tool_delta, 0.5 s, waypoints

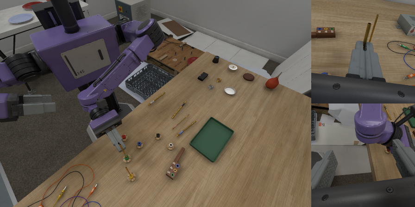R -347 379 296, 76 47 44, 63 -41 -65, 94. L -115 474 185, 59 25 -77, -80 0 -60, 4. Camera 572, 0 79 61, 100 0 0

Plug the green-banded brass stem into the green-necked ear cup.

R500500500500500500500 L492499502500500499496
